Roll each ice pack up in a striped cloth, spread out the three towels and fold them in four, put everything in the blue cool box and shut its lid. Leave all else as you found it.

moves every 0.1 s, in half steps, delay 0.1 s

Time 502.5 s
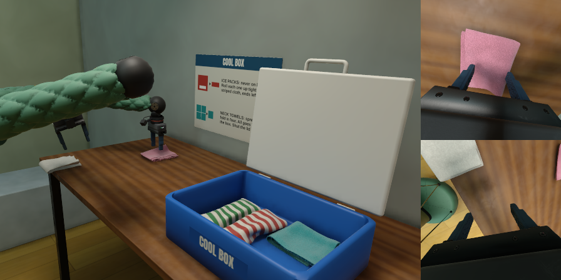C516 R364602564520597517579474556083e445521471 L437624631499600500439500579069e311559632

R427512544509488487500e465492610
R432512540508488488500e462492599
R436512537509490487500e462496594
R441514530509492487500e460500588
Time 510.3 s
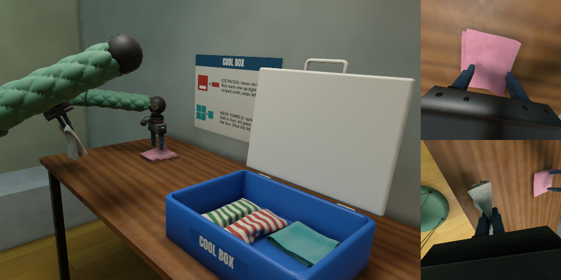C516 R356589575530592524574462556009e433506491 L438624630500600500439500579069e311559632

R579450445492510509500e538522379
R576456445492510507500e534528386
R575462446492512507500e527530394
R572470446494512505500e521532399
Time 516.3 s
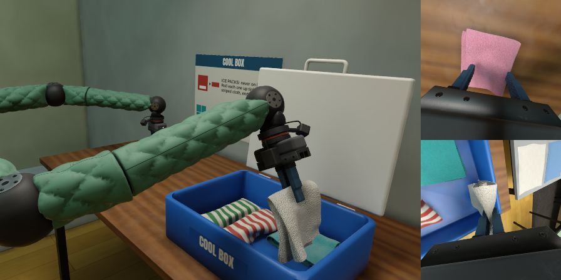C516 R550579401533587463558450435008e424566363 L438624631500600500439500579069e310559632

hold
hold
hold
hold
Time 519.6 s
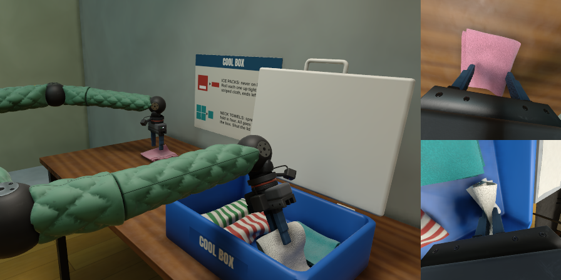C516 R547609407534586463558450436008e420569360 L438624631499600500439500579069e310559632

R483516514
R485516513
R486516512
R486516512
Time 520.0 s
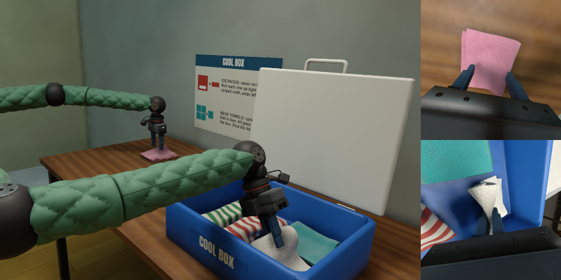C516 R544614410534586463558450436008e420569359 L438624631499600500439500579069e310559632

R488516510
R487516509
R488514508e510502515
R491514508e512502514
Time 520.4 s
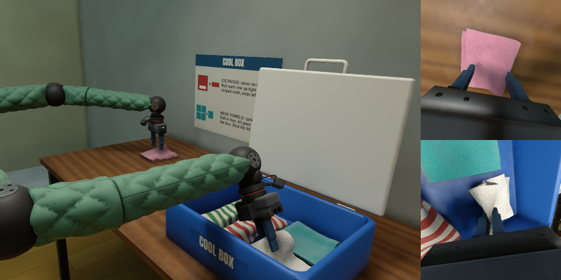C516 R542618412534586463558450436008e420569359 L438624631499600500439500579069e310559632

R491512508e512500514
R490514506
R493508504
R494504502
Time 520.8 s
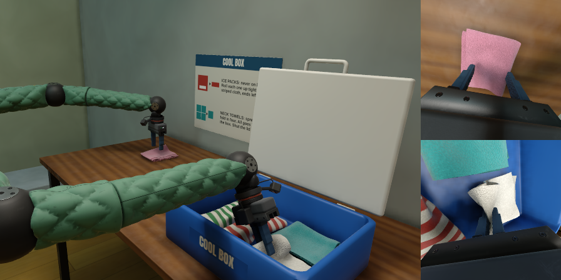C516 R541622414534586463558450436008e419571358 L438624631499600500439500579069e310559632

R496500501
hold
hold
R497496500500500500510
R498494501500500500528
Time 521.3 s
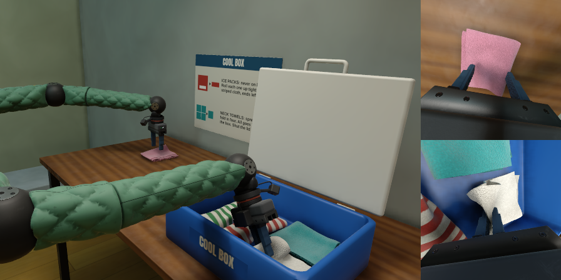C516 R540623414534586463558450436008e419571358 L438624631500600500439500579069e310559632

R497492503
R495490504500502500528
R494488505
R491486508500500500504
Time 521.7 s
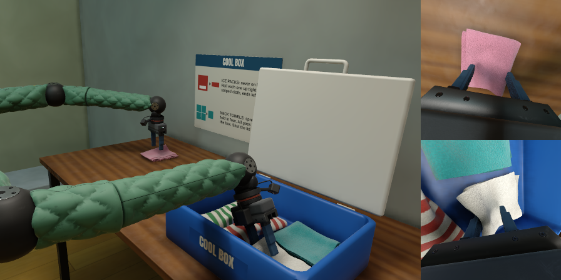C516 R540622415533587463558450436039e420570359 L438624631499600500439500579069e310559632

R488484508
R487480509
R488478510503500500500
R486474512504500502504
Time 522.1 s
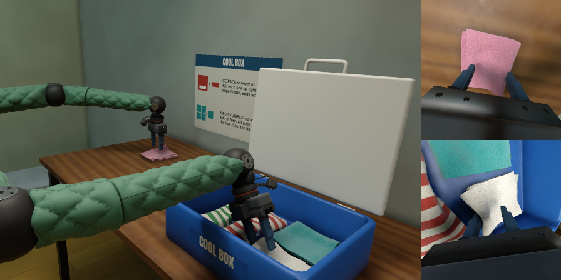C516 R538619417533587463558450436043e420570359 L438624631499600500439500579069e310559632

R486470512504500505500
R488466510504500505500
R488462510505500503500
R488458510507500505504
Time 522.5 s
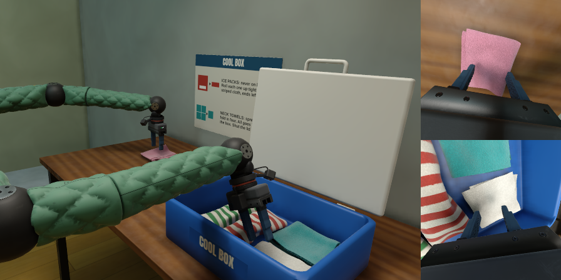C516 R536614419531589466560454434047e420570359 L438624631499600500439500579069e310559632

R488454513507498508500
R489452515509496511504
R489446515512496511500
R492442515512496511504
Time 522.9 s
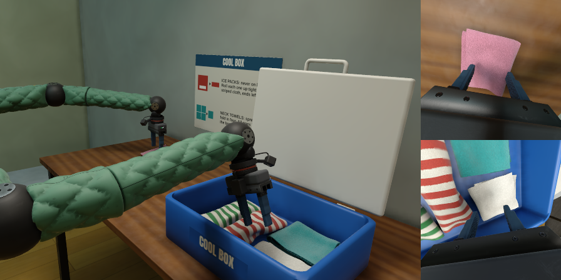C516 R534605422526592472563462433055e420569359 L438624631499600500439500579069e310559632

R493436517512494511500
R493434517512494511500
R493444514509496511500
R495456510507496508500
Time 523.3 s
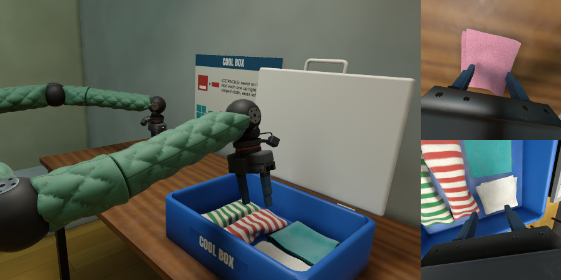C516 R533592425520596481569473432059e422567362 L438624631499600500439500579069e310559632

R497474505
hold
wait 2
L499500498
L502506499
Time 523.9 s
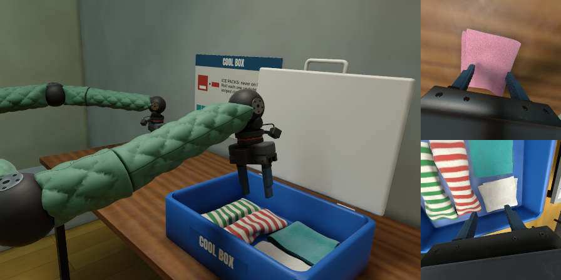C516 R533589426517597483570476433059e424566363 L438624630499600500439500579069e310559632

L503510497500502500500
L503512497
L503514497
L502514499500500497500
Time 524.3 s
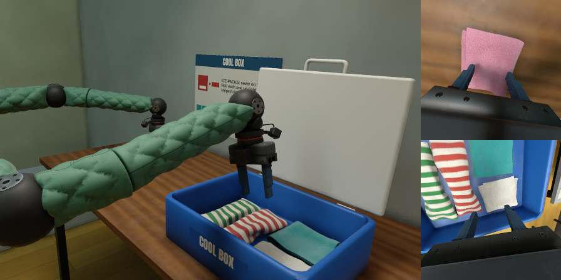C516 R533589426517597483570476433059e424566363 L439626630499600500440500580069e312561631

L499512498
L497510500
L499510498
L499508498
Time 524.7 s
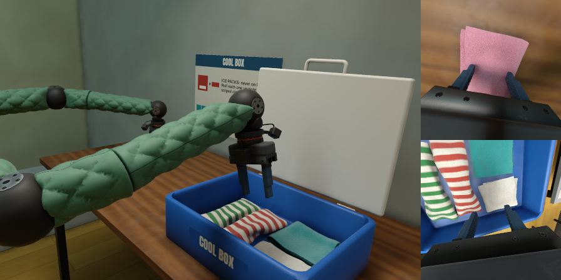C516 R533589426517597483570476433059e424566363 L439630630500600500440500580069e312563631

L497506500
L497502500
L497500500
hold
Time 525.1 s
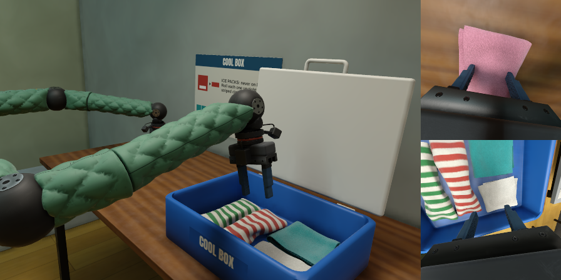C516 R533589426517597483570476433059e424566363 L440632630500600500440500580069e312564631

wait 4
L496496501
hold
hold
hold
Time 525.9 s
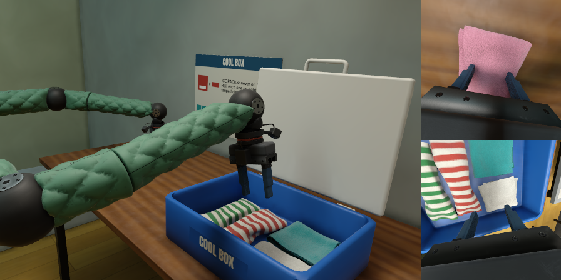C516 R533589426517597483570476433059e424566363 L439632630500600500440500580069e312564631

L493498498
L485500495
L472500492
L462500490
L456500485
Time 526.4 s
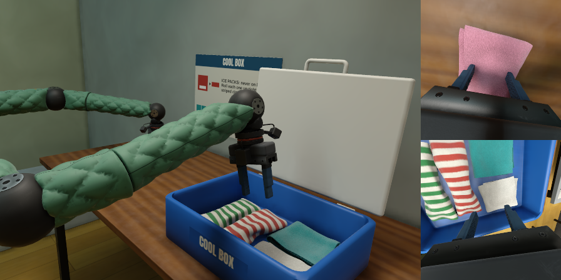C516 R533589426517597483570476433059e424566363 L437632629501600500440500580069e309564633

L454500484
L454500484500498503500
L453500485
L450500485
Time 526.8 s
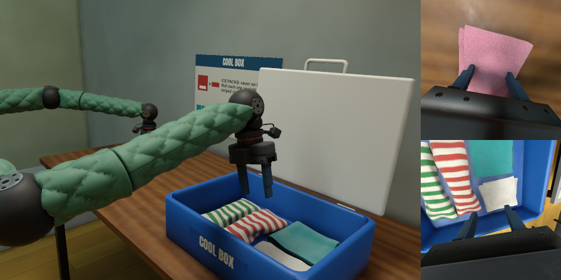C516 R533588426517597483570476433059e424566363 L428632626500600500439500580069e301564639

L447500485
L445500482500498500500
L445500482
L442500482
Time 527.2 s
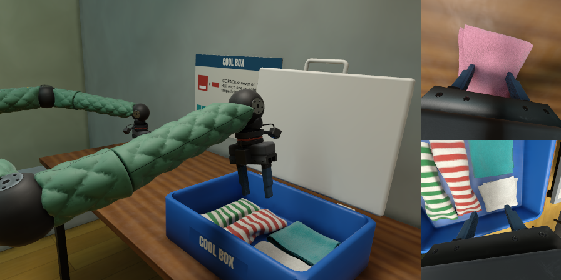C516 R533589426517597483570476433059e424566363 L418632623500600500439500579069e293564644

L439500481
L438500480498498501500
L439500481
L438502480
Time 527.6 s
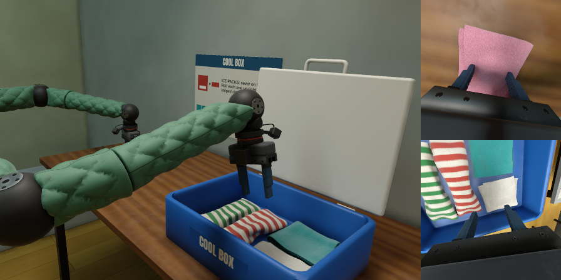C516 R533589426517597483570476433059e424566363 L406632619500600500438500578069e283564650

L435502480
L432500480498498501500
L435502480
L435502480
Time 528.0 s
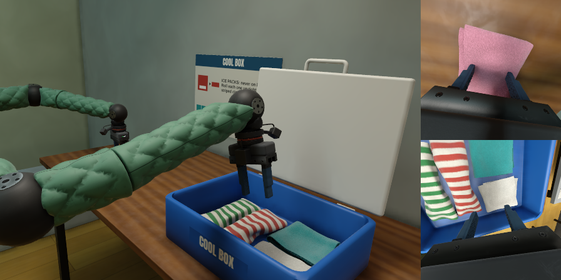C516 R533589426517597483570476433059e424566363 L393632615500600500437500578069e272564654

L436502478500498500500
L436502478
L434502478
L436502478500498503500
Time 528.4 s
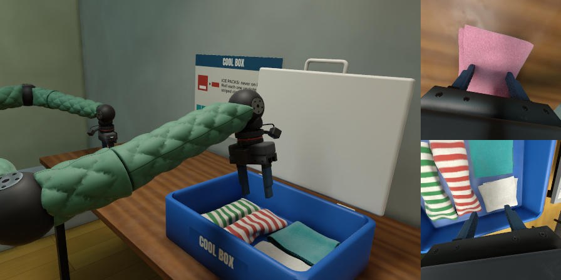C516 R533589426517597483570476433059e424566363 L380632611501600500437500577069e262565657

L438502477
L439502479
L439502479
L442502479498498501500
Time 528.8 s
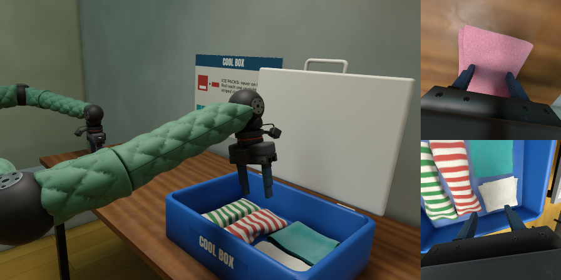C516 R533589426517597483570476433059e424566363 L368632606500600501436500577069e253565659

L445502479
L448502479
L449502478500498500500
L452502478
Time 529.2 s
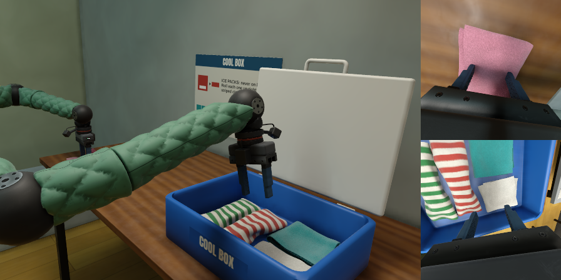C516 R533589426517597483570476433059e424566364 L356632602500600500435500576069e245566661

L455502478
L459502480
L460502482
L460502482
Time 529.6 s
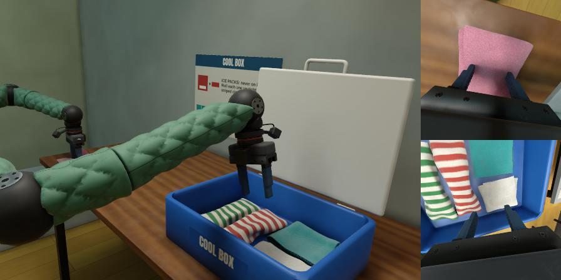C516 R533589426517597483570476433059e424566364 L347632598501600500434500576069e238566662

L462502480
L465502480498498501500
L466502482
L467502483
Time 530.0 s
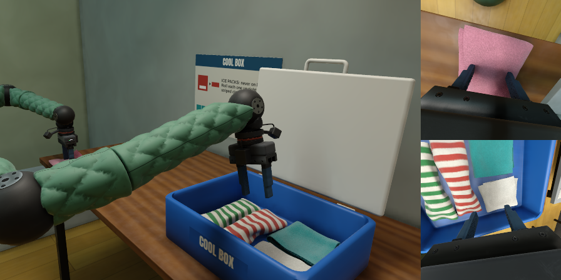C516 R533589426517597483570476433059e424566364 L340632594501600500434500575069e234567662

L467502483
L473502484
L478500487
L487500491
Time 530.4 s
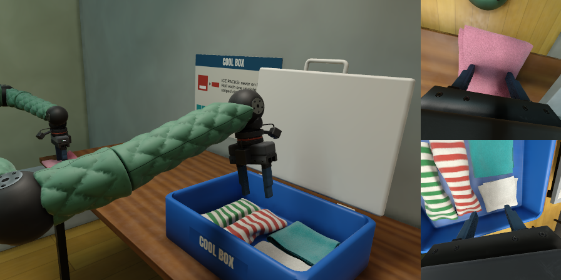C516 R533589426517597483570476433059e424566364 L334632590501600500434500575069e230568662

L493502495
L497502500
hold
hold
R480496517501496502503 L499492498
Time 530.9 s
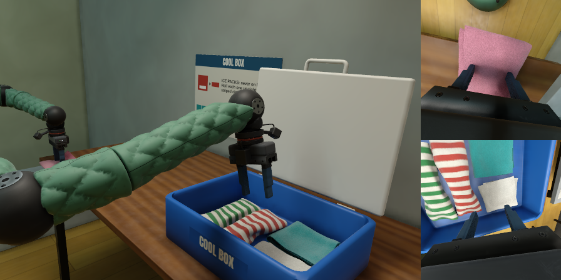C516 R533589426517597483570476433059e424566364 L332632589500600500434500575069e229568662

R462496536503492503505 L499482498
R443498557501486504500 L500470500
R431498570502482506500 L500460500
R422498578504482507500 L498456504501498502500
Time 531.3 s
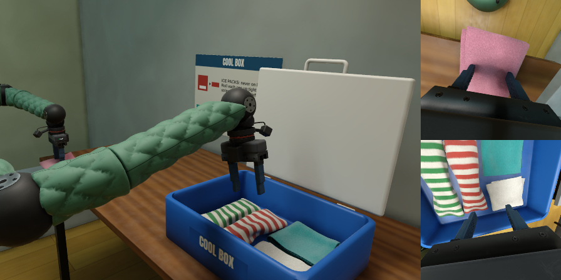C516 R527589433516597485574478437064e423566363 L333629589500600500434500575069e230566662

R419498578505482509504 L496454511501498502503
R419500578505480509500 L492450531e482472500
R421500577504480507503e510500512 L485448550500498500500e460472503
R418500576504480507500e512500514 L480450568e448478500
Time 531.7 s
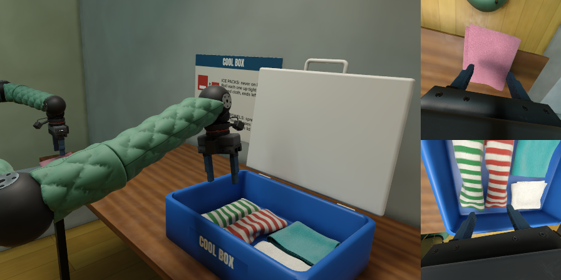C516 R511590450513599490583483447068e423566363 L332620592499600500433499574072e227561662

R418498576504480507500e514496517 L479454579500498500500e445484497
R417500575505480509500 L481460582500498500500
R417502575505480509504 L482468579500498500503
R417502572505480509500 L483474575500496500500
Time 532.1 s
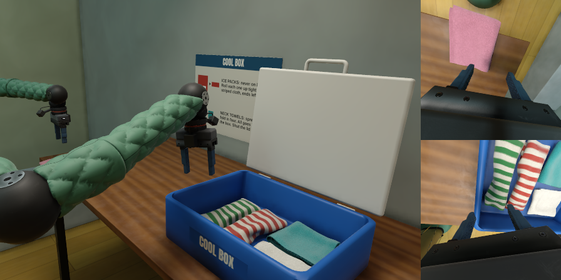C516 R494590466510599494591488460071e425566364 L329610608500600500432500573072e214556661

R417500572504482507500 L485478574
R414500575504480507500 L485480577
R414502575504480507505 L484480580502498499500e469496495
R416502571505480509500 L486482578e475494495
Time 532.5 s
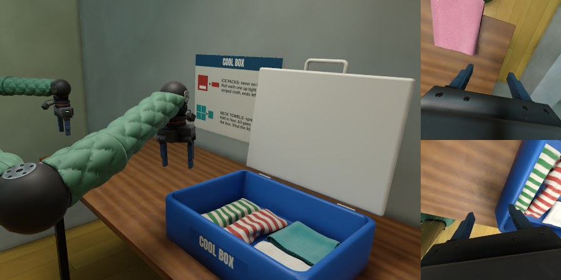C516 R477591481505600497596494473075e428564368 L326606624499600500431500572075e205556660

R414500569504480507500 L484484580502496499503
R417500566504480505500e525478542 L486486581
R414502569503480500500e526472546 L485486587501498502504
R411502569502480499500 L487488588501498502500
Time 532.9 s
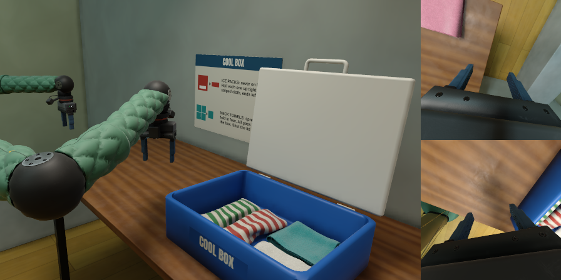C516 R459592496501600500599499487080e432561375 L323603641500600500429500571078e198555659

R410502567502478499500 L487492586
R412502566503478497500 L489494570502498499500
R410502564503478497503 L492496552
R407502564503478497500e532466573 L494496526
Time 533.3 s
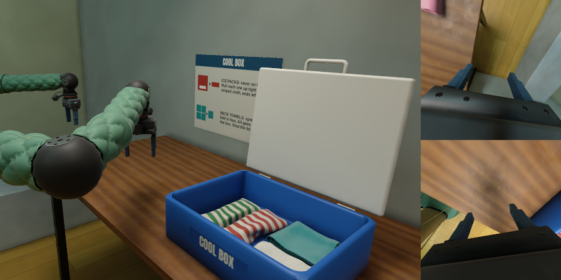C516 R441593510503600501600497503080e437556384 L321601659500600500428500570079e195556658

R407502564503480497500e531464576
R408504561503480497500e529464583 L497498500
R408506561502478499500
R412504560502478499500
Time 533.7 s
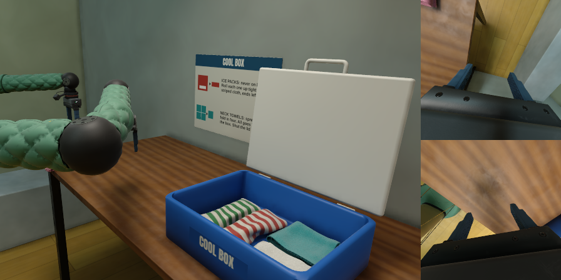C516 R422595524505600503598495518083e443549399 L320601662500600500428499570079e194556658

R411504559502478496500
R411504559502480496500e524468601
R412506558503480497500e516466608
R414506556503478497500e514470607
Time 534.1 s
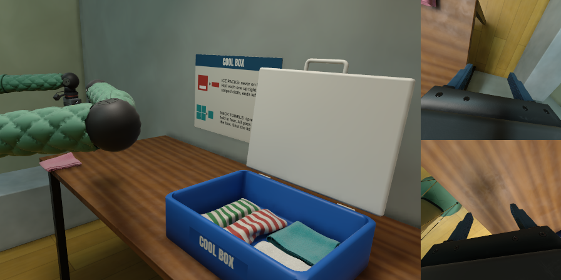C516 R403597537507600505594492533083e448542418 L320601662500600500428499570079e194556658

R417506554503478497500e509476608
R417506554503482495500e508476613 L499496498
R421506552506486492500e500476613
R419508557508488488500e497476622
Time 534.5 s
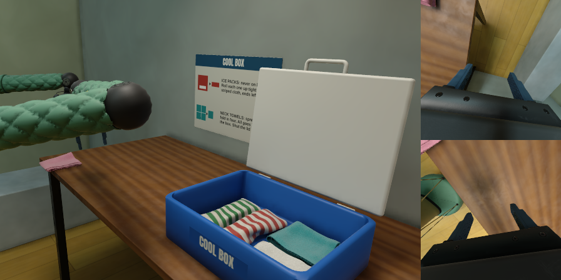C516 R386598549509599507588488547083e450536440 L320601663500600500428499570079e194556658

R421510555509488487500e490480625
R421510555509488487500e484478625
R422510554508488488500e475480627
R427512550508490488500e473484619
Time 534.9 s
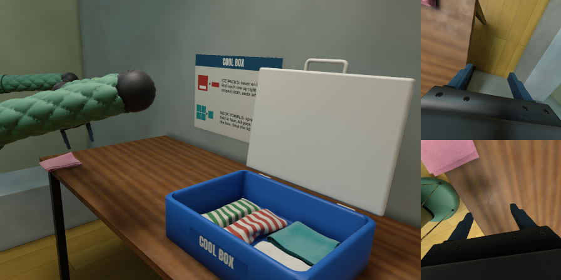C516 R369601561518597514581477553083e448529466 L320601663500600500428500570079e194556658

R429512546508488488500e468490615
R433512542509488487500e465492607
R436512539509488487500e463494601
R441512533509490487500e464496592
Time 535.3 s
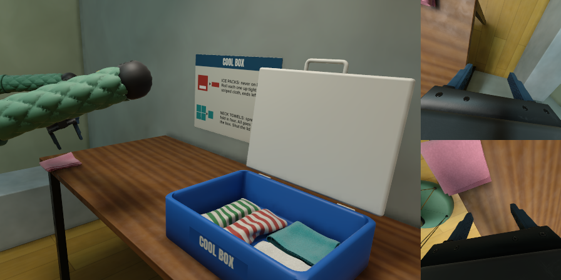C516 R354604572526594521574467558083e441525491 L320601663500600500428500570079e194556658

R444512527511492488500e463498585
R445514519511496488500e459498584
R444516512512498487500e450496586
R440516507514498485500
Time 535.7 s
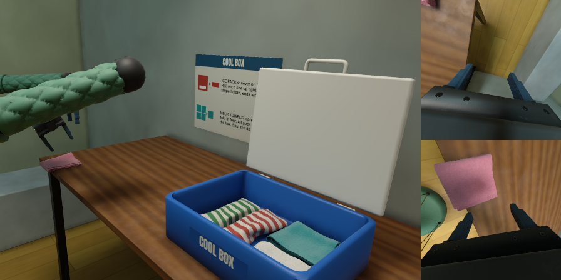C516 R341607579533590529567456560083e432522510 L320601663500600500428500570079e194556658

R439516503514500485500
R441518499514500485500
R446518496514500485500
R456518495514500485500
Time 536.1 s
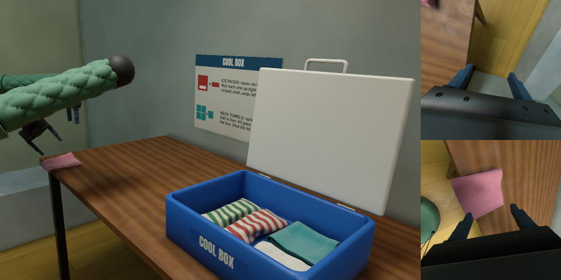C516 R329612580543582538561443555083e418521529 L320601663500600500428500570079e194556658

R466520495514500485500
R479522494512500487500
R490522495509500489500
R497524497506500492500
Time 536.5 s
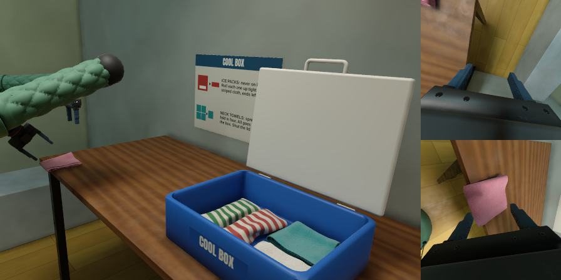C516 R321616580551573545554432549083e406522543 L320601663500600500428500570079e195556658

R500526497506500495500e483516520
R502528499506500495500e483512520
R500528497506500495500e471494522
R500530497503500495500e457478524
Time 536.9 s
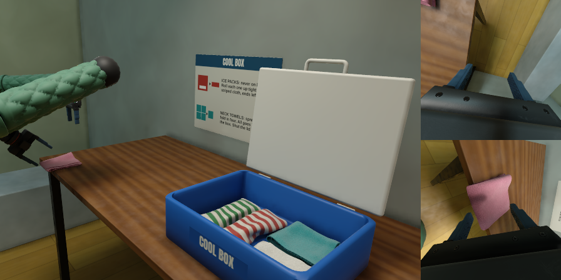C516 R321622580554568549551427545083e401524548 L320601663500600500428500570079e195556658

R500530497503500495500e466488522
R500526497505500496500e479508518
R500518497
hold
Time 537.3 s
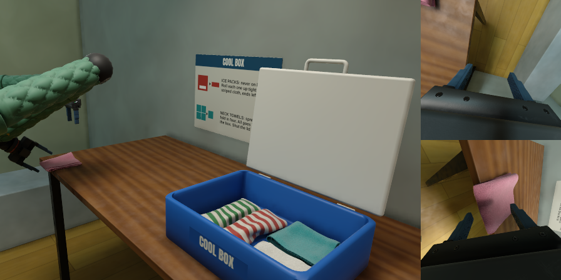C516 R321629580557565551548424543083e393522554 L320601663500600500428500570079e195556658

R500502497
hold
hold
hold
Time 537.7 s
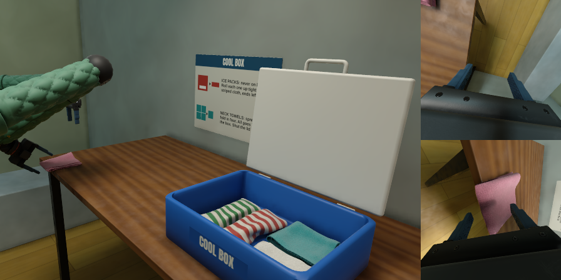C516 R321630580557564551548424543083e392523554 L320601663500600500428500570079e195556658

hold
R502498496 L502496496
R503500495 L503496495
hold
hold
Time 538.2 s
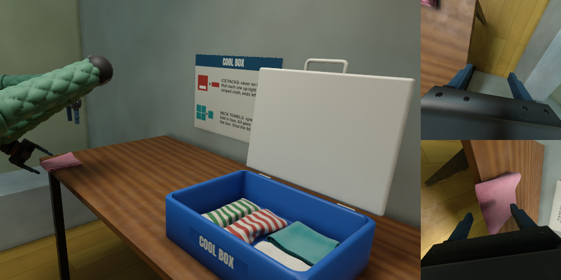C516 R322631579557565551548424543083e393523554 L320601662500600500428500570079e195556658

hold
R507504505
R515510511
R524514516
R527514519
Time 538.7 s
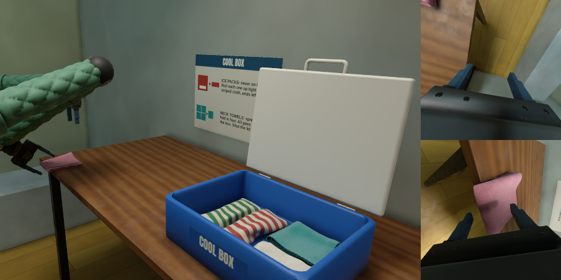C516 R324632581557565551548424543083e394524554 L320601662500600500428500570079e195556658

R523512517502500499500
R517508514502498499497
R509502508
R503496500500500500482
